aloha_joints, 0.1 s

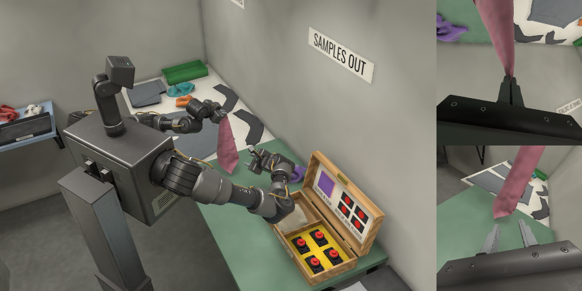R joints 42 33 -49 80 -45 5 1, 611 -115 185, 33 82 -47, 84 -2 55, 40. L joints 57 9 -74 101 61 -96 165, 656 51 362, 82 0 -58, 27 88 39, 2. Torso joints 925. Base. Camera -523 -954 1376, 59 53 -61, 61 -79 -9
[1.002, 0.160, -1.286, 1.759, 1.061, -1.670, 2.882, 0.02, 0.728, 0.579, -0.851, 1.402, -0.792, 0.094, 0.015, 0.36, 0.925, 0.000, 0.000, 0.000]

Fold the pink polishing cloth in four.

[1.002, 0.160, -1.286, 1.759, 1.062, -1.669, 2.882, 0.00, 0.728, 0.578, -0.851, 1.402, -0.792, 0.093, 0.016, 0.36, 0.925, 0.000, 0.000, 0.000]
